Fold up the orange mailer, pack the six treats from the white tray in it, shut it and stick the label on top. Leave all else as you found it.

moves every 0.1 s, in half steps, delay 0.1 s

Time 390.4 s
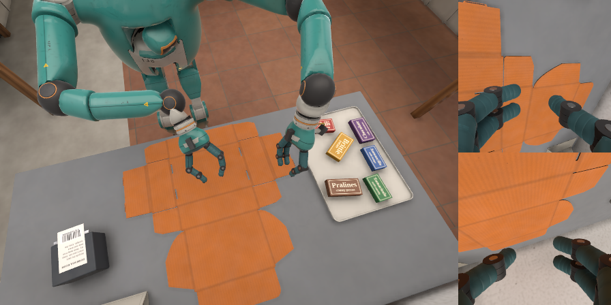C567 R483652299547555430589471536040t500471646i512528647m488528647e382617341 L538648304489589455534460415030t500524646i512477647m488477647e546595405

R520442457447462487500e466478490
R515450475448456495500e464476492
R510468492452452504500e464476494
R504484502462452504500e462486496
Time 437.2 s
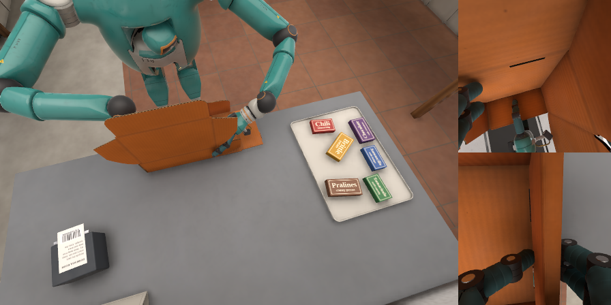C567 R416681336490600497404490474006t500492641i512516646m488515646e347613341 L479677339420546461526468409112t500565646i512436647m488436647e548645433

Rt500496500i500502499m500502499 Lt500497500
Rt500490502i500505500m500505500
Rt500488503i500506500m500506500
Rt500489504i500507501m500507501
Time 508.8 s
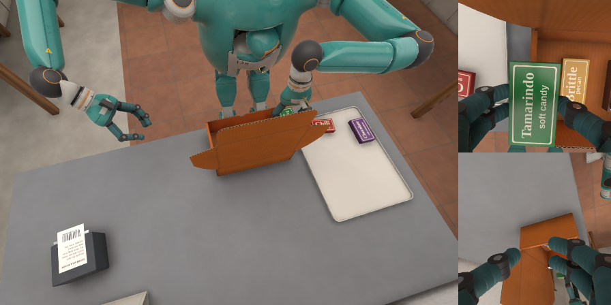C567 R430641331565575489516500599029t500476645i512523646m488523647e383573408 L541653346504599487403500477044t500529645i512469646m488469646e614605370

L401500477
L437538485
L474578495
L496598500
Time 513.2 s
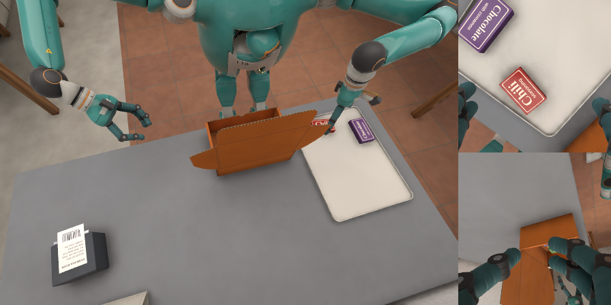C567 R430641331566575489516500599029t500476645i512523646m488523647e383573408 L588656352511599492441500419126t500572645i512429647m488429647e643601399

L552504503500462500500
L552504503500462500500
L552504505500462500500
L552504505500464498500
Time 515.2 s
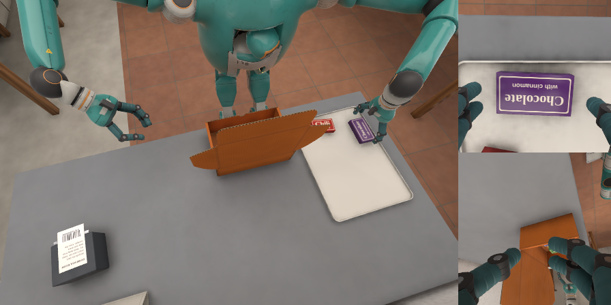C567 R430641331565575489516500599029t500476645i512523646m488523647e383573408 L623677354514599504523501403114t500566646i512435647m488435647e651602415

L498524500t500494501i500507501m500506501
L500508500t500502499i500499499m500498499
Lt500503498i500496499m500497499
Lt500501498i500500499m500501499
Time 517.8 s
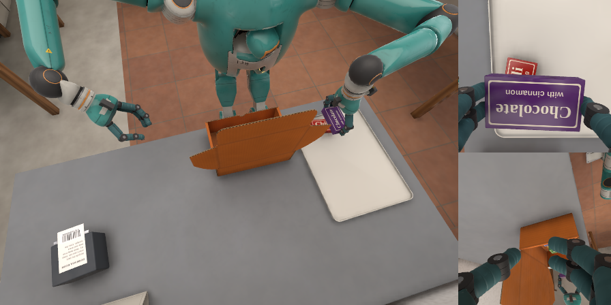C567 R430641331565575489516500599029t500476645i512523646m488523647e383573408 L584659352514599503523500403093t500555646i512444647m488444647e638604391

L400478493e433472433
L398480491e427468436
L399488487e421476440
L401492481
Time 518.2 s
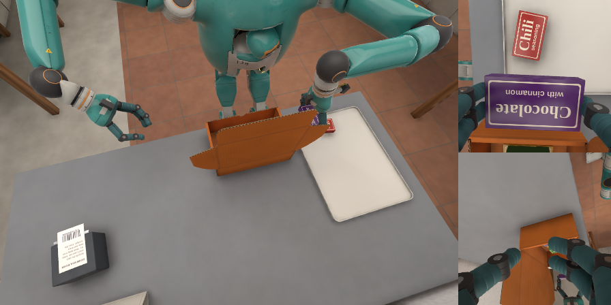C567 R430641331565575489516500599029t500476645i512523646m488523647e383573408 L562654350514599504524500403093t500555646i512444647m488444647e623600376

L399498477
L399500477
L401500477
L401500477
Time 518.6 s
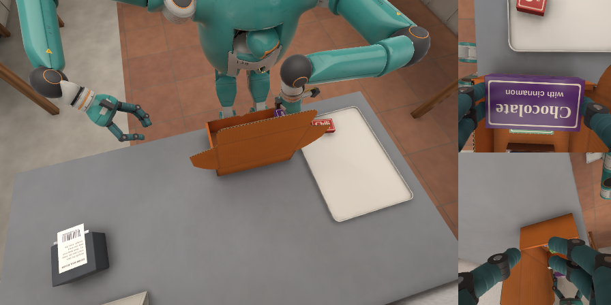C567 R430641331565575489516500599029t500476645i512523646m488523647e383573408 L540654346514599504524501403093t500555646i512444647m488444647e603599364

L399498477
L399498477498502502500
L397490475
L399490477
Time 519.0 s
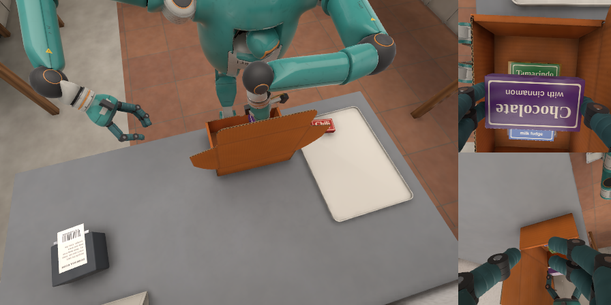C567 R430641331565575489516500599029t500476645i512523646m488523647e383573408 L517653341514599504523501403093t500555646i512444647m488444647e581599359

L419516482
L447552487
L472578493
L490586498
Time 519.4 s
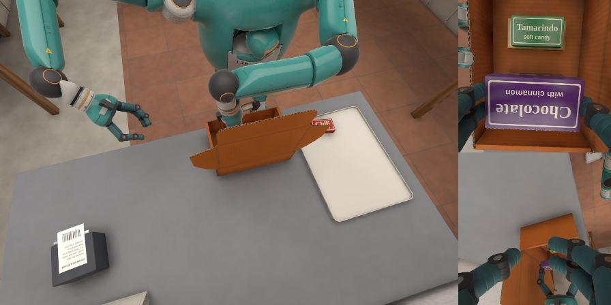C567 R429641331565575489516500599029t500476645i512523646m488523647e383573408 L499658336514599504523501403093t500555646i512444647m488444647e562600359

L498570500
L500544500
L500520500
hold
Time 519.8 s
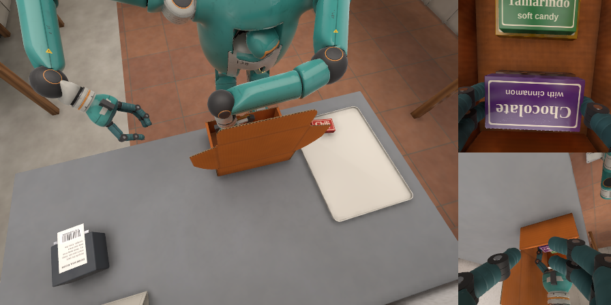C567 R430641331565575489516500599029t500476645i512523646m488523647e383573408 L498673336513599504523500403093t500555646i512444647m488444647e560609360

hold
Lt500473498i500522500m500521500
Lt500491501i500508501m500507501
Lt500501500i500499500m500499500
Lt500502500i500498500m500498500
Lt500503500i500497500m500497500
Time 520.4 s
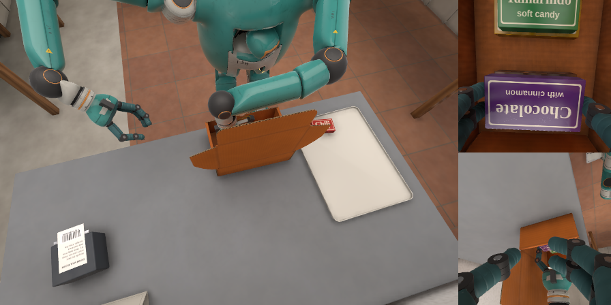C567 R430641331565575489516500599029t500476645i512523646m488523647e383573408 L498673336513599503523500403097t500557646i512443647m488443647e560609360

Lt500503500i500496500m500496500
Lt500508500i500493500m500493500
Lt500506500i500496500m500496500
hold
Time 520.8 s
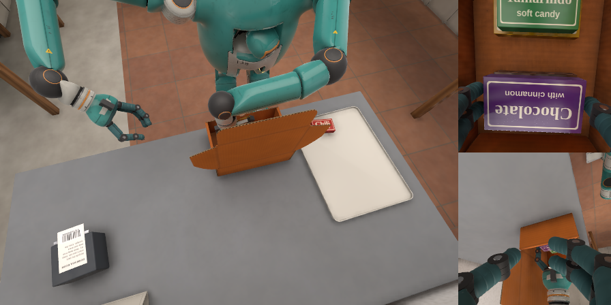C567 R430641331566575489516500599029t500476645i512523646m488523647e383573408 L498673336513599503523500403109t500563646i512437647m488437647e560609360

hold
L500494500i500500499
L492454498
L488414497
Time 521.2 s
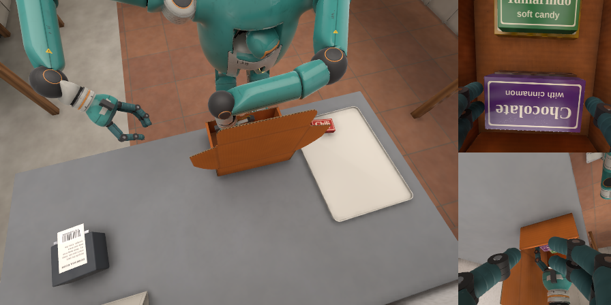C567 R430641331565575489516500599029t500476645i512523646m488523647e383573408 L498672336513599503523500403112t500565646i512437647m488436647e560609360

L508408502500506500500
L540426510500514498500m500500499
L569464517500524500500
L589498522500532500500
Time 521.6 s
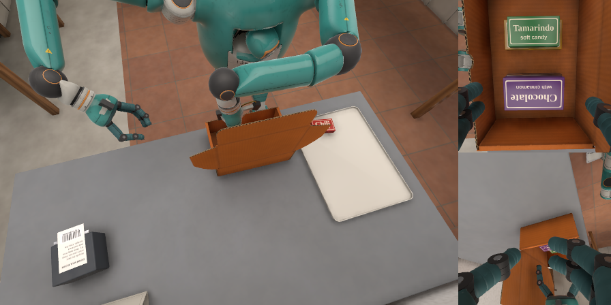C567 R430641331566575489516500599029t500476645i512523646m488523647e383573408 L503654337514599502515499401112t500565646i512436646m488437647e564599359

L593508525502536500500
L589502524502536498500
L587500522502536498500
L589498522502536500500
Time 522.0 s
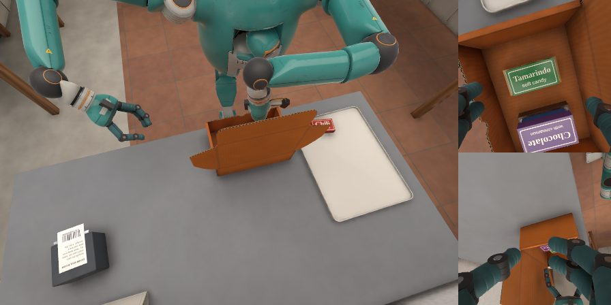C567 R430641331566575489516500599029t500476645i512523646m488523647e383573408 L523655342514599498488499401112t500565646i512436646m488436646e585599359

L589498522502536500500
L587496522500536498500
L583498522500534498500
L579498522502534500500i500501501m500501501
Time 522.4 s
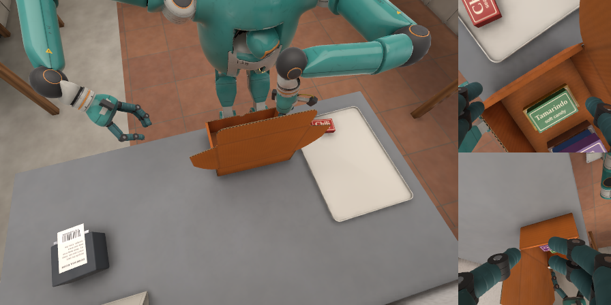C567 R430641331566575489516500599029t500476645i512523646m488523647e383573408 L542654347513599494461499408112t500565646i512436646m488436646e605598365

L571500519502536500500t500496501i500504501m500504501
L563502517502536498500t500499500i500501500m500501500
L553506515500536498500t500497500i500503500m500503500
L545508512500536500500t500500499i500499500m500499500
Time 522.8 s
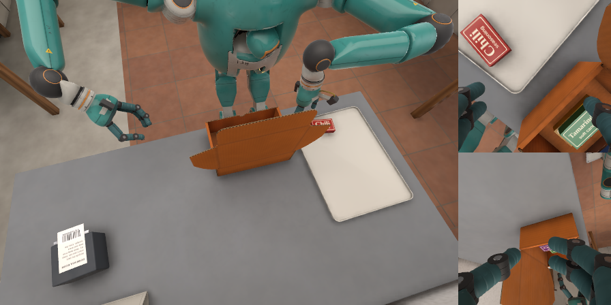C567 R430641331566575489516500599029t500476645i512523646m488523647e383573408 L557654352511599491438500422108t500563646i512438647m488439647e621597374

L543506512500536500500i500499500
L543506512502536500500
L543508512502534500500t500501500
L543508512500534500500
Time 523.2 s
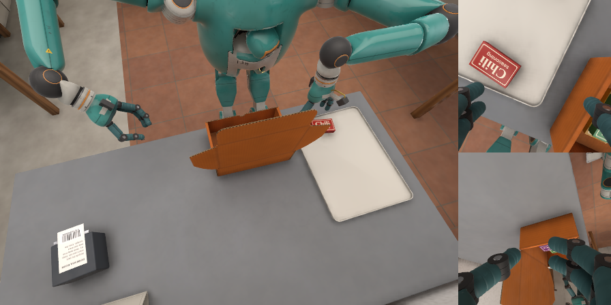C567 R430641331566575489516500599029t500476645i512523646m488523647e383573408 L567656354508599489419500442108t500563645i512438647m488438647e632597383

L543506512500536500500
L543506512500536500500
L543506512500536500500
L545506512500536500500
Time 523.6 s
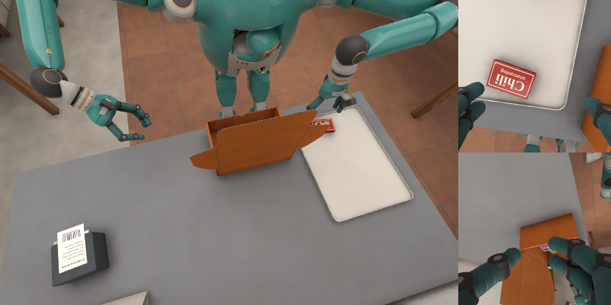C567 R430641331566575489516500599029t500476645i512523646m488523647e383573408 L576657357505599487406500466109t500564646i512438647m488438647e640596394

L543508512500536500500
L539506512500534500500
L526504507500522500500
hold
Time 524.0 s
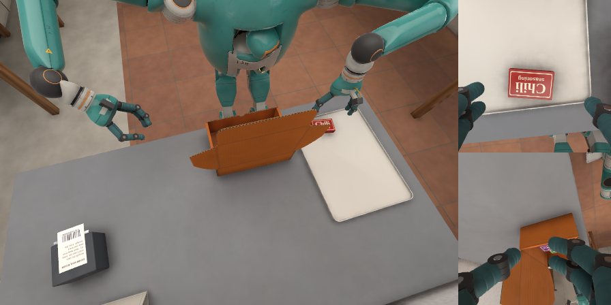C567 R430641331566575489516500599029t500476645i512523646m488523647e383573408 L585659359501599486400500491109t500564646i512438647m488438647e647594406

hold
hold
L500542500t500495500i500503500m500503500e496512492
L500582500i500504500m500504500
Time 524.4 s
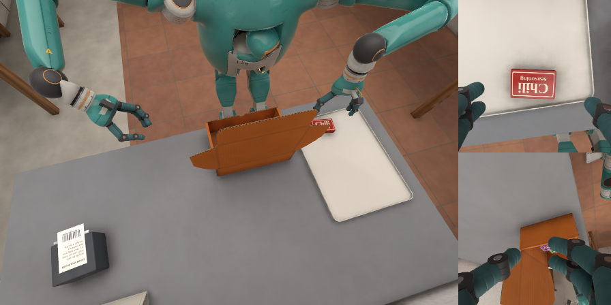C567 R430641331566575489516500599029t500476645i512523646m488523647e383573408 L585660359501599486400500492109t500564646i512438647m488438647e648594408

L500590500i500504500m500504500
L502580498500500500500t500498500
L500564500t500489501i500508501m500509501
L500546502t500500501i500502500m500502500
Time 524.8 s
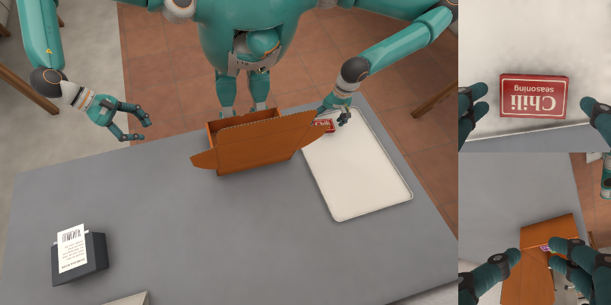C567 R430641331565575489516500599029t500476645i512523646m488523647e383573408 L586679359501599487400500492099t500558646i512442647m488442647e647602405

L500524500t500493501i500508501m500508501
Lt500505499i500497499m500497499
Lm500497499
Lt500500499i500502499m500502499
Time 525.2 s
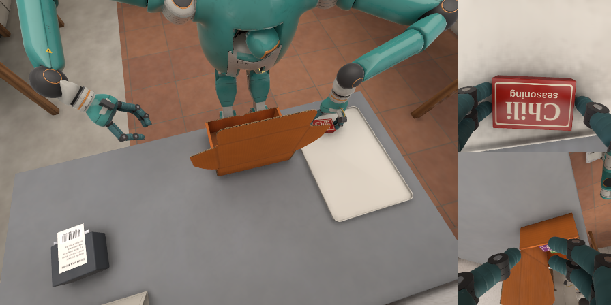C567 R430641331565575489516500599029t500476645i512523646m488523647e383573408 L586683359501599486400500492093t500555646i512446647m488445647e647606405

Lt500489500i500511500m500512500
Lt500490500i500505500m500505500
Lt500491500i500505501m500506501
Lt500481499i500514500m500513500
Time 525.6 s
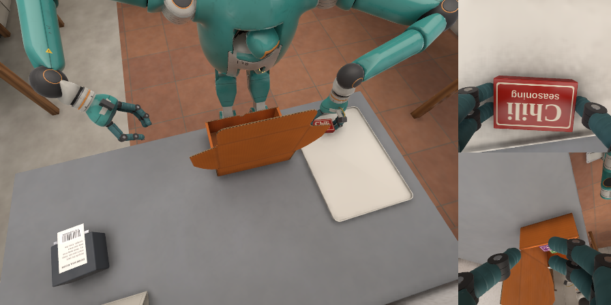C567 R430641331565575489516500599029t500476645i512523646m488523647e383573408 L586683359501599486400500492082t500550646i512450647m488450646e647606405

Lt500469495i500525498m500524498
Lt500468494i500527497m500526498
Lt500466493i500529496m500528497
Li500529496m500529497
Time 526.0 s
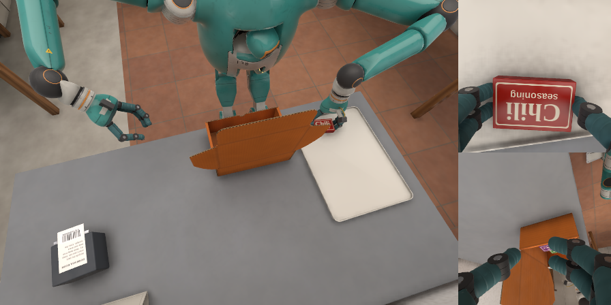C567 R430641331565575489516500599029t500476645i512523646m488523647e383573408 L586683359501599486400500492078t500547646i512452647m488452647e647606405

Lt500468494m500527497
Lt500470494i500526497m500526497
L502492500t500472495i500524497m500524497
L506454502t500473496m500523498
L508416502500502500500t500474496i500523498m500522498
L490416498500510500500i500522498
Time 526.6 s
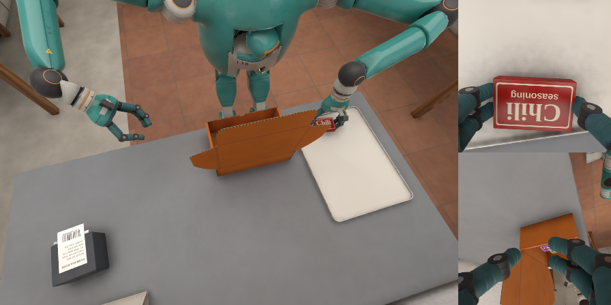C567 R430641331565575489516500599029t500476645i512523646m488523647e383573408 L586679359501599486400500492078t500547646i512452647m488452646e647603406

L466434490500520500500t500474496m500521498e487472477
L449460484502528500500
L439478481502534500500
L437484483500536500500
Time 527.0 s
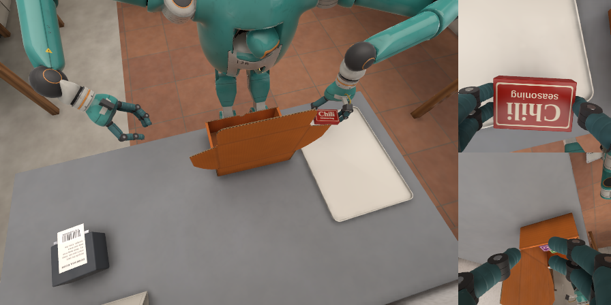C567 R430641331566575489516500599029t500476645i512523646m488523647e383573408 L580664358499599486400500506078t500547645i512452647m488452646e645597402

L441478483500536500500
L443474483500536500500
L443474483500536500500
L445478483500536500500
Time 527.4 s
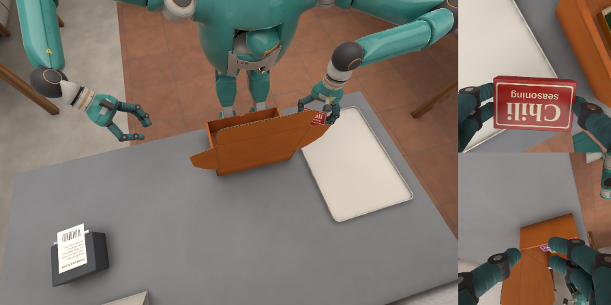C567 R430641331565575489516500599029t500476645i512523646m488523647e383573408 L567659354496599487406500533078t500547645i512452647m488452646e638599391

L445480483500536502500e464494460
L445484485500536502500e460494460
L445488485500536500500
L447490485500536500500
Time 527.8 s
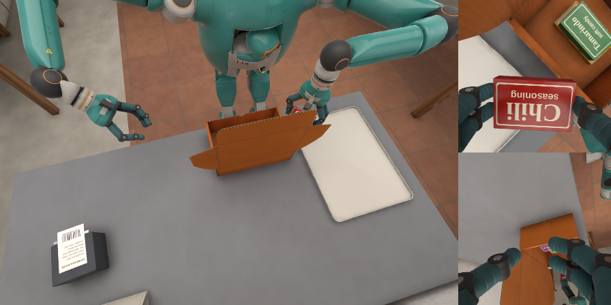C567 R430641331565575489516500599029t500476645i512523646m488523647e383573408 L554655350492599489418500558078t500547645i512452647m488452646e630598381

L447492485498536500500
L447498485500536500500
L447500485500536502500
L449500486500536502500
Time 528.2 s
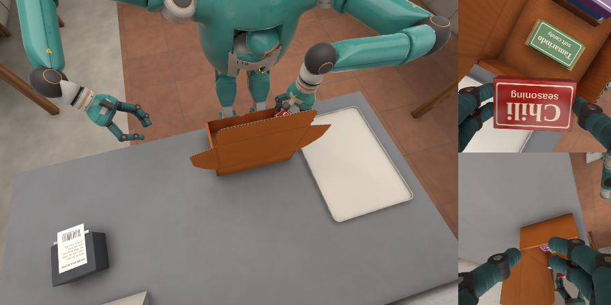C567 R430641331565575489516500599029t500476645i512523646m488523647e383573408 L542654347490599491438500578078t500547645i512452647m488452646e620599373

L449498486500536500500
L443492483500534500500
L443492483498534500500
L459518488498528500500
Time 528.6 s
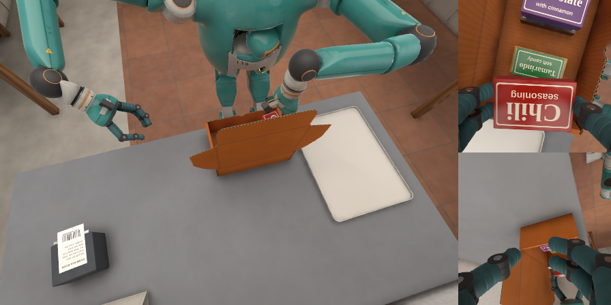C567 R430641331565575489516500599029t500476645i512523646m488523647e383573408 L530653344487599495461500592078t500547645i512452647m488452646e609600367

L476552493500520500500
L490578498500512502500
L496586500
L498570502
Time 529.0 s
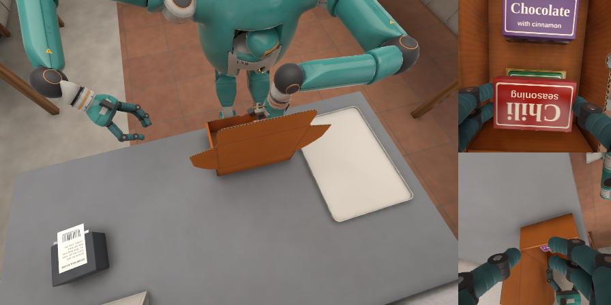C567 R430641331565575489516500599029t500476645i512523646m488523647e383573408 L524663342487599497477500597078t500547645i512452647m488452646e603606364

L500546500
L502520500
L500506500
L500500500
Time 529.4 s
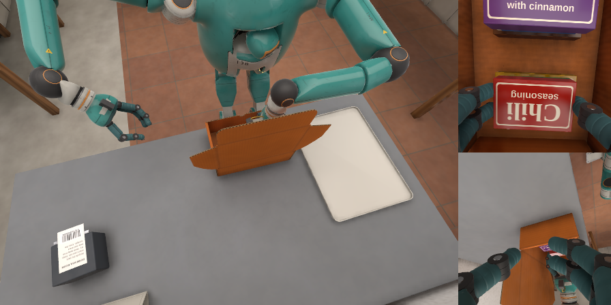C567 R430641331565575489516500599029t500476645i512523646m488523647e383573408 L524674342486599496477500597078t500547645i512452647m488452646e603612365

hold
Lt500481498i500516499m500515499
Lt500494500i500505500m500505500
Lt500501500i500499500m500499500
Lt500502500i500498500m500498500
Lt500502500i500497500m500497500
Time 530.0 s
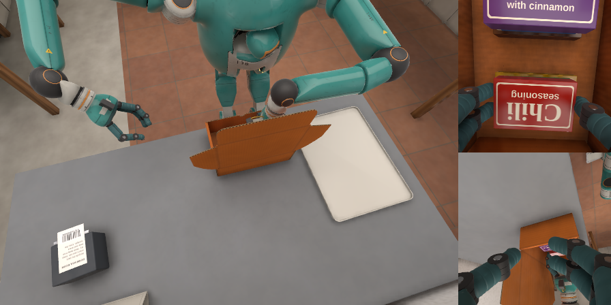C567 R430641331565575489516500599029t500476645i512523646m488523647e383573408 L524674342486599496477500597082t500550645i512451647m488451646e604612365

Lt500503500i500496500m500496500
Lt500508500i500493500m500493500
Lt500507500i500495500m500495500
Lt500504500
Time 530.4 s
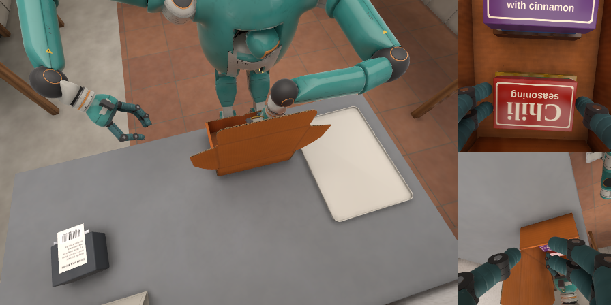C567 R430641331565575489516500599029t500476645i512523646m488523647e383573408 L524674342486599496477500597093t500555646i512445647m488445647e604612365

hold
hold
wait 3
R494500502 L500458500
R490500504500500498500 L502418500t500493500i500504500m500504500e502446496
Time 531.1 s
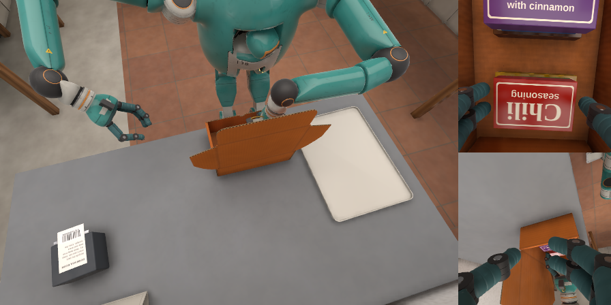C567 R430641331566575489516500599029t500476645i512523646m488523647e383573408 L524673342486599497477500597097t500557646i512444647m488444647e604612365

L512410503500500502500t500486500i500512500m500512500
R498500502 L528424507500498504500m500512500
L552440510498496508500t500493500i500512500m500512500
L571454515495494514500t500497500i500512500m500512500
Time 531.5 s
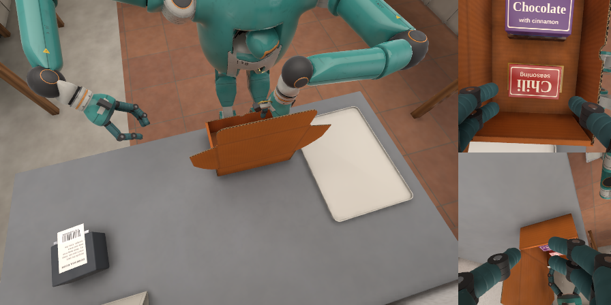C567 R428641332566574489516500599029t500476645i512523646m488523647e383573408 L528654343484599495476501597074t500545646i512454647m488454647e607602366

L585466520495494518500t500497500i500512500m500512500
L591470522495494518500t500495500i500512500m500512500
L593472521495492518500t500491500i500512500m500512500
L593472521495492518500t500488500i500511500m500510500
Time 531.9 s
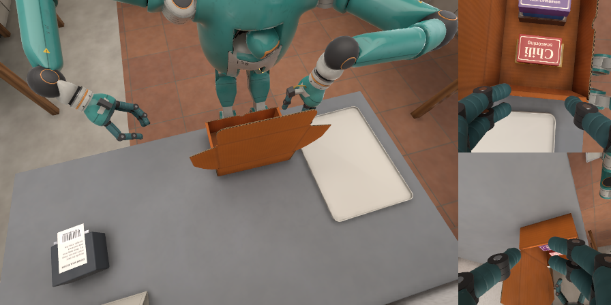C567 R428641332566574489516500599029t500476645i512523646m488523647e383573408 L546646347471595490471502596055t500541646i512468647m488468647e629600380

L591472516495494518500t500488500i500506500m500505500
L592472508495494518500t500495500i500501500m500501500e565470613
L592474496493492516500t500492498i500508498m500508498
L589472480493492518500t500496500i500501500m500502500
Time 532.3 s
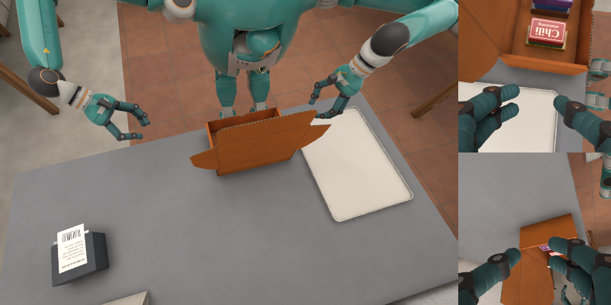C567 R428641332566574489516500599029t500476645i512523646m488523647e383573408 L567640350460590483465502594037t500529646i512476647m488475647e646595404

L580474462495494518500t500493498i500505499m500504499
L571472445495494518500t500486496i500509497m500509497
L559472433493492518500t500500501i500498501m500498501
L552474424493492518500t500504502i500495501
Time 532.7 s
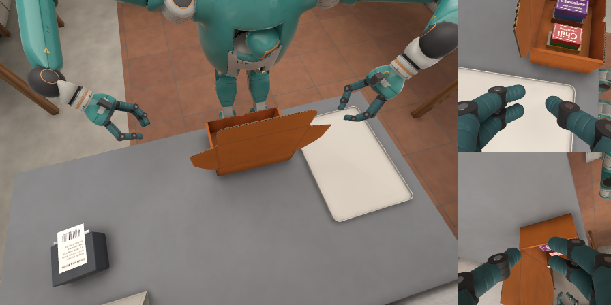C567 R428641332566574489516500599029t500476645i512523646m488523647e383573408 L583633340449583477460501592017t500518643i512484645m488483644e651592418

L548474422493492518500m500494502
L544476426495492516500
L526486453
L507494484498498502500
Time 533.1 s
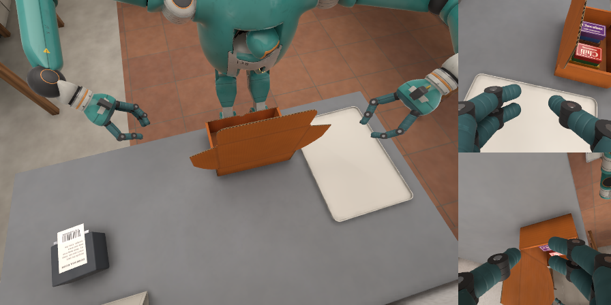C567 R428641332566574489516500599029t500476645i512523646m488523647e383573408 L593628324440575471455499589029t500524645i512477646m488477647e650596413

L500498500
hold
hold
B496496502
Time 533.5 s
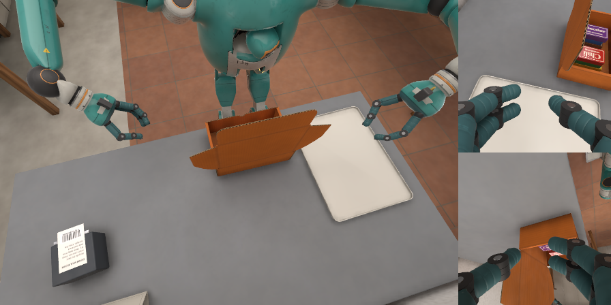C567 R428641332566574489516500599029t500476645i512523646m488523647e383573408 L594627324440574470455500589030t500524645i512477646m488477647e649597412

B489489504
B481481507
B475475510
B470471512
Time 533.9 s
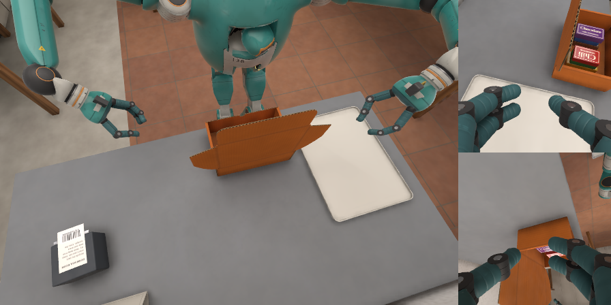C567 R424641335566574491514500599029t500476645i512523646m488523647e378573410 L589628329441574469453500588030t500524645i512477646m488477647e645597417

B468468513
B468467513
B470469512
B473473511
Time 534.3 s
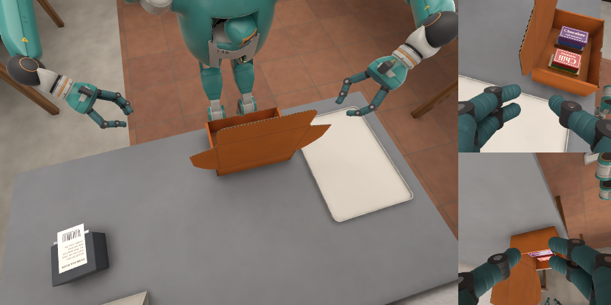C567 R412641344567574493510500599029t500476645i512523646m488523647e364573416 L577627344442574466450500586030t500524645i512477646m488477647e630597433

B478478509
B484485506
B492493503
hold
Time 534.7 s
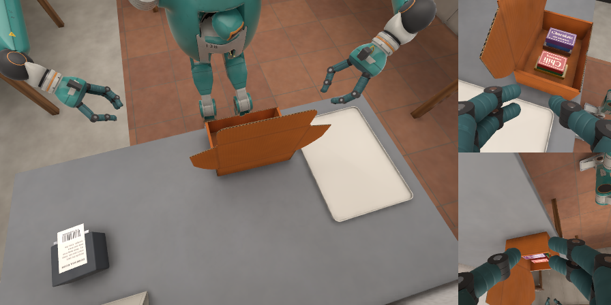C567 R404641349567574495508500600029t500476645i512523646m488523647e353573421 L569627353443575465448500585030t500524645i512477646m488477647e619597445

hold
hold
hold
hold
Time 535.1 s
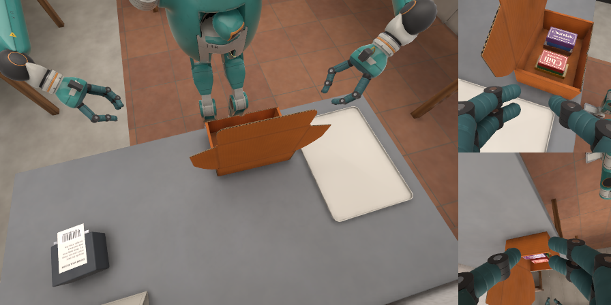C567 R405641348567574495508500600029t500476645i512523646m488523647e353573421 L570628353443574465448500585030t500524645i512477646m488477647e619597445

hold
hold
R531488475 L517488477
R562474453 L530476455500498500500
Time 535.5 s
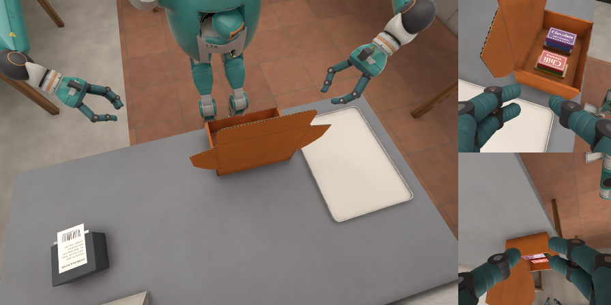C567 R405641348567574495508500600029t500476645i512523646m488523647e353573421 L570627353443575465448500585030t500524645i512477646m488477647e619597445

R575470444 L525478443
R573472443 L511484442500498500500
R573472445 L491494441
R573470447 L475502445
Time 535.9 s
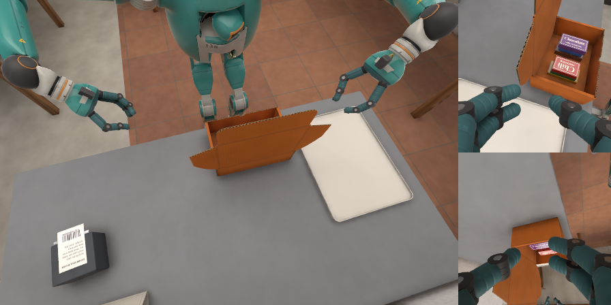C567 R421635336567574495507500600029t500476645i512523646m488523647e354581409 L575623340443574464447500585030t500524645i512477646m488477647e615598435

R573470445 L480504465
R573470445
R573470447
R575470446e556516427
